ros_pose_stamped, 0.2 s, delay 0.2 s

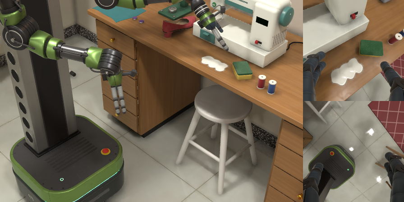R 404 42 26, 7 9 -99, 80 -60 0, 126, tips 0 -75 146, 12 74 147, -12 74 147. L 506 534 133, 35 46 -82, 79 -61 0, 117, tips 0 67 146, 12 -67 147, -12 -67 147. Camera 1519 -855 1131, -57 55 -62, 70 72 -1
right_pose: {position: {x: 0.4037, y: 0.0420, z: 0.0257}, orientation: {x: -0.892, y: -0.448, z: -0.053, w: 0.026}}
right_gripper: {position: 0.1261}
right_thumb: {thumb_x: 0.0000, thumb_y: -0.0748, thumb_z: 0.1456}
right_index: {index_x: 0.0115, index_y: 0.0736, index_z: 0.1467}
right_middle: {middle_x: -0.0115, middle_y: 0.0736, middle_z: 0.1467}
left_pose: {position: {x: 0.5062, y: 0.5345, z: 0.1331}, orientation: {x: -0.856, y: -0.419, z: -0.271, w: 0.134}}
left_gripper: {position: 0.1173}
left_thumb: {thumb_x: 0.0000, thumb_y: 0.0674, thumb_z: 0.1464}
left_index: {index_x: 0.0115, index_y: -0.0671, index_z: 0.1473}
left_middle: {middle_x: -0.0115, middle_y: -0.0670, middle_z: 0.1473}

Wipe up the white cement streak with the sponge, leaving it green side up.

right_pose: {position: {x: 0.4040, y: 0.0421, z: 0.0253}, orientation: {x: -0.892, y: -0.448, z: -0.053, w: 0.027}}
left_pose: {position: {x: 0.5899, y: 0.5253, z: 0.0747}, orientation: {x: -0.857, y: -0.416, z: -0.275, w: 0.130}}
left_gripper: {position: 0.1084}
left_thumb: {thumb_x: 0.0000, thumb_y: 0.0637, thumb_z: 0.1465}
left_index: {index_x: 0.0115, index_y: -0.0643, index_z: 0.1477}
left_middle: {middle_x: -0.0115, middle_y: -0.0643, middle_z: 0.1477}
